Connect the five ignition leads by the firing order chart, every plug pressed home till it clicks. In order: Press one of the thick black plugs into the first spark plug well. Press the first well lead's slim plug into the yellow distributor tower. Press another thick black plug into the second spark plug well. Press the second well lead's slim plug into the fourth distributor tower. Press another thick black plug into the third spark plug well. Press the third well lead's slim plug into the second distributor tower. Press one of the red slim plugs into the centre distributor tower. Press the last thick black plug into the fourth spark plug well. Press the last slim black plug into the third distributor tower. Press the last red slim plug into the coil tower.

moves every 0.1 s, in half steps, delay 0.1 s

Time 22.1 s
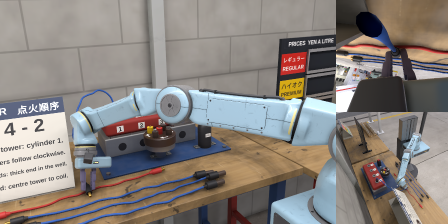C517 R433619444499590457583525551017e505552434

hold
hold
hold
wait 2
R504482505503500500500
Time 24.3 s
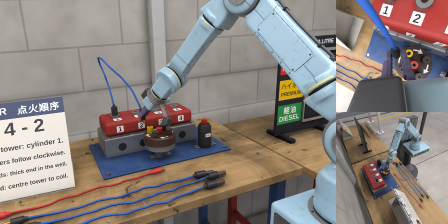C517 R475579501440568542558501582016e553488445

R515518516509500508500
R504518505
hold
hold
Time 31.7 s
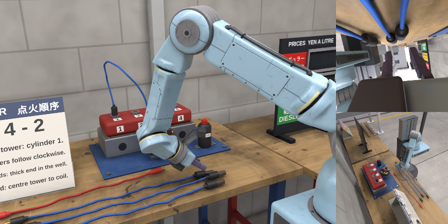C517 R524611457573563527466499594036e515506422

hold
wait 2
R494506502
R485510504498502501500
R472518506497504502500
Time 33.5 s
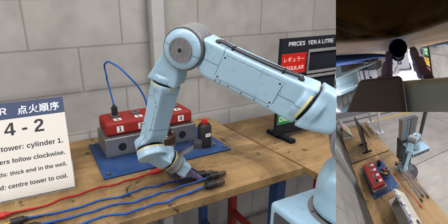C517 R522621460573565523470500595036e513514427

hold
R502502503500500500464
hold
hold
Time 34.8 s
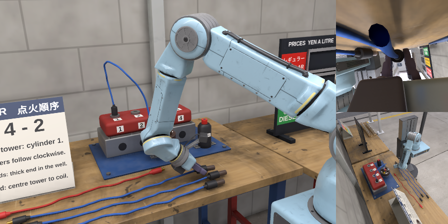C517 R526613461568570523469499595022e519504428

R537414522496492541500
R542412526495492546500
R544410535494492552500
R544408542497494555500
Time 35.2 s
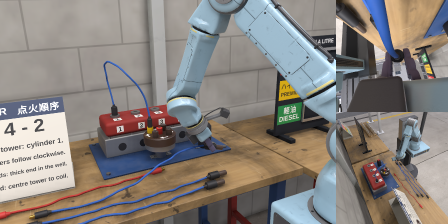C517 R534594467538590523465491593022e546479427

R536416548498500554500e626430474
R526426553500506550500e596454475
R516436563502510546500e579472488
R505442579501518544500e567488512
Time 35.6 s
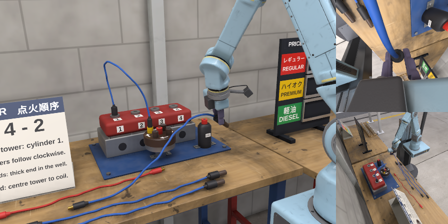C517 R540577479503597523473479594022e570467422

R491448590500524543500
R467460598500528540500
R442472599499532538500
R417484593495528536500
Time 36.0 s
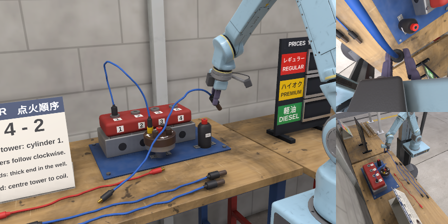C517 R533568500478595524500475597022e577470432

R403492581493522533500
R392498567493518530500
R385502557492514529500
R379506549491510527500
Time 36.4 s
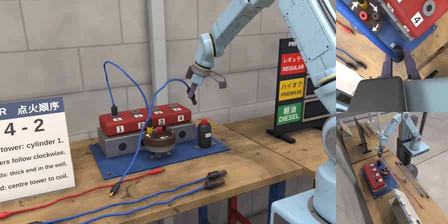C517 R511567515460589523519483597022e571480446

R377508543491506527500
R376510539492504526500
R378512535491502524500
R387514530493502520500
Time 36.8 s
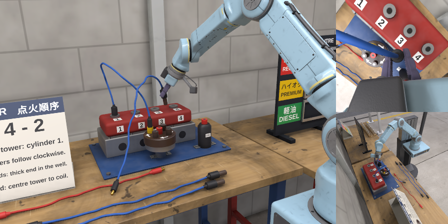C517 R485568525445581519524494597022e561495458

R397516526493502518500
R412518519496502511500
R432518514496500505500
R450516508
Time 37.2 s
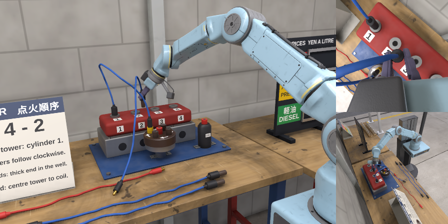C517 R466571530438577517525500597022e550509463

R468512504
R486506501
hold
hold
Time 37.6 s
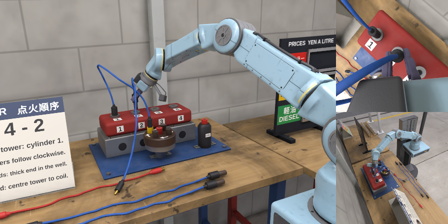C517 R462572530438577516525500597022e547513463

hold
hold
hold
hold
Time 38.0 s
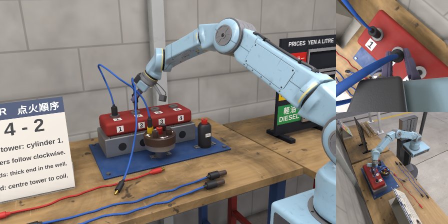C517 R462572530438577516525500597022e547513463

hold
hold
hold
hold
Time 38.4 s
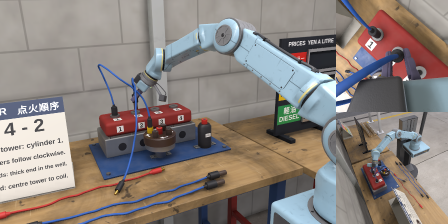C517 R462573530438577516525500597022e547513463

hold
R500502500
R497504500500500503500
R494506499
R497508500
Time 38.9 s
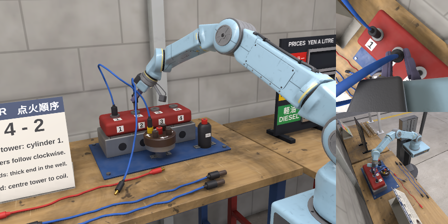C517 R462573530437576516525501597022e547514464

R497510500
R500510500
R500510500
R500510500
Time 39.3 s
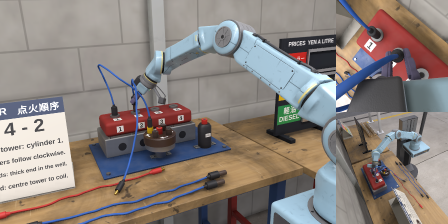C517 R461575530437576516525501597022e547514464

R500512500
R500512500
R500510500
R500512500
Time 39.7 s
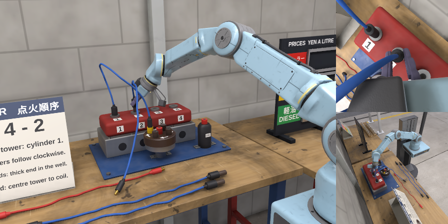C517 R461577530437576516525500597022e547515465

R500514500
R500516500
R500516500
R500516500
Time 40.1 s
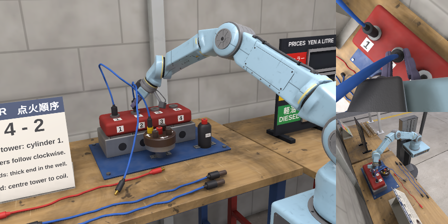C517 R461579530437576516525500597022e547516465

R500518500
R500522500
R500526500
R500530500
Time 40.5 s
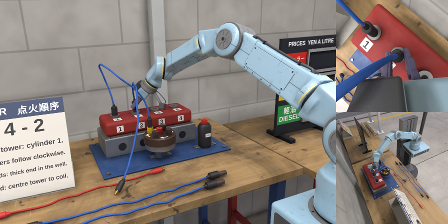C517 R461580530436575517525500597022e547516465

R500528500
R500526500
R500526500
R500528500
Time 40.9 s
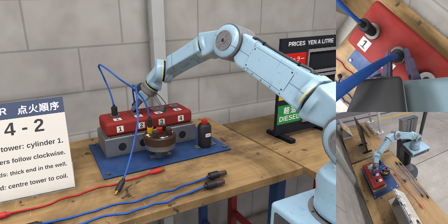C517 R461582530436575517525500597022e547517466

R500532500
R498502501500500500500
R500502500497500500500
hold
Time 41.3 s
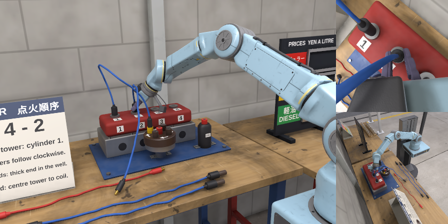C517 R461582530436575517525500597022e547517466

hold
R498502501
hold
R500500500
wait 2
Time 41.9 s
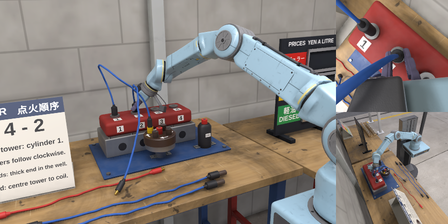C517 R461582530436575517525500597022e547517466

hold
R498500501
R498500501500500500510
R498500501500500500507
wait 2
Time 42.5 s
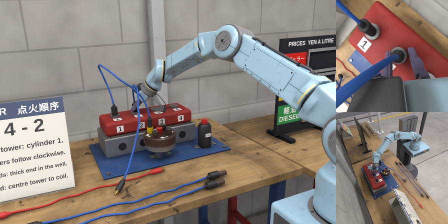C517 R461582530436575516525500597029e547517466

R506496498
R514486492499500498500
R523476487499502498500
R530474487499504498500
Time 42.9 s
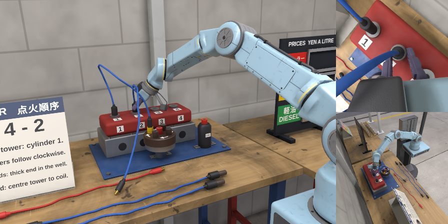C517 R464579529437576517526500597029e549513465

R545480483492508496500
R565486473482514493500
R579494462477524490500
R580508449469534486500
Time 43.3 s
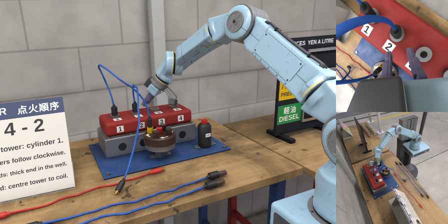C517 R477576523442580515537509592029e556501460

R566520435465540484500
R544524426465542484500
R521524419467542483500
R499524410467544483500
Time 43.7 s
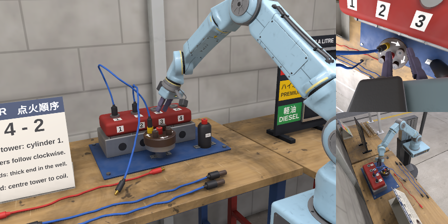C517 R488581508457590509566524571029e553491449

R480524405469544483500
R465524398469546483500
R454526397471546485500
R444528394469546486500
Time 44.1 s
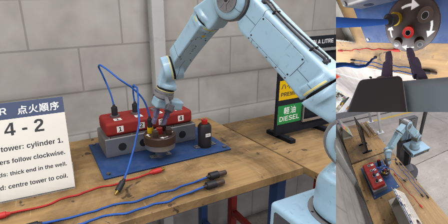C517 R482586486470595501588528538029e540489436

R440528395469546486500
R438530399470544487500
R436536403470544490500
R434540407468546491500
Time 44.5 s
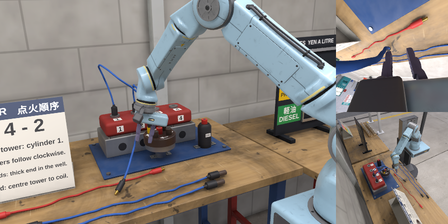C517 R469593464477597488597523499029e527494425

R439542416470544493500
R444546427474542495500
R453548445478536497500
R465548464482526499500
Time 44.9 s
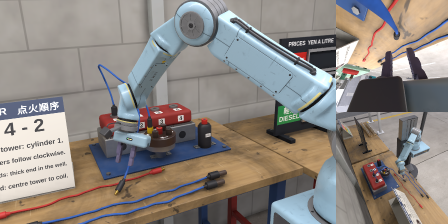C517 R457603447476594476592514465029e517502420

R478542484487516500500
R492532499
R499522506
hold
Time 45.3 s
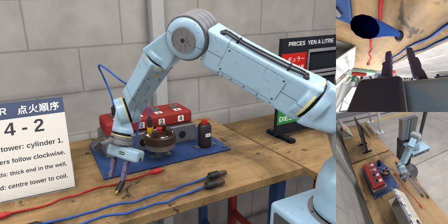C517 R454610446475593472590512457029e514508422

hold
hold
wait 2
R502506499502502499500
R502512496503504498500
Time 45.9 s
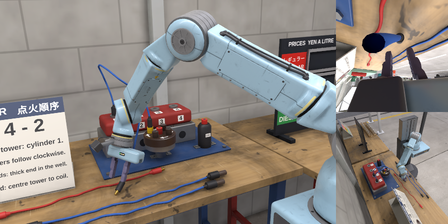C517 R454611446475593473589512457029e514508421

R505520496504504499500
R506526501504502499500
R506528505
R503526508
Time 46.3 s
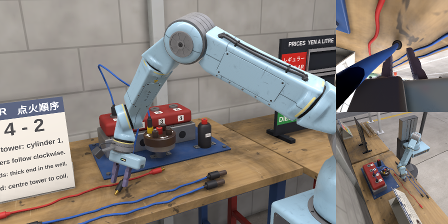C517 R455616446475594476589512456029e512510421

R503518510500502500500
R502512506
R506506501
R508502497
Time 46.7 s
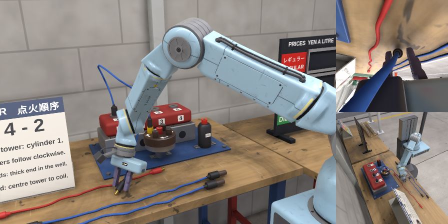C517 R456619447475594476589512455029e512512423

hold
hold
R500500500500500500471
hold
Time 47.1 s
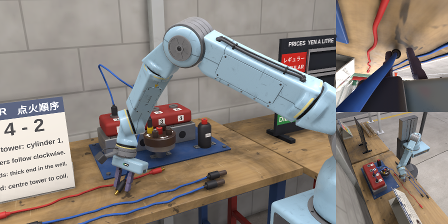C517 R457619447475594476589512455027e512512423

hold
hold
hold
hold
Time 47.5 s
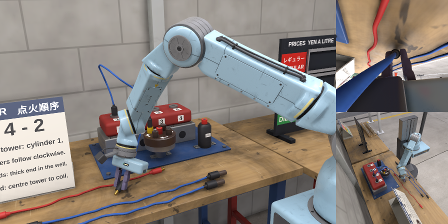C517 R457619447475594476589512455016e512512423

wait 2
R502482503503496500500
R506462508508492501500
R515448516518484504500
R519444525526476505500
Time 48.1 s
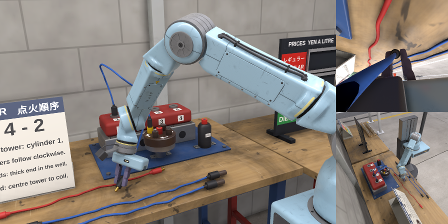C517 R458613448475595479590515460016e515506420

R527442535535470506500
R531446541539466505500
R534448545540464507500
R534450547540462507500
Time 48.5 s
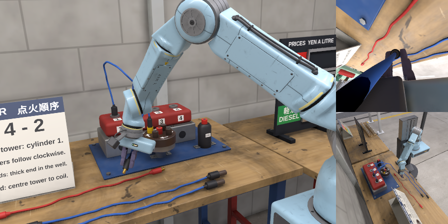C517 R464601456473596499596527488016e523494417

R538448554541462504500
R544444562542464503500
R550442570542464499500
R554442577542464496500
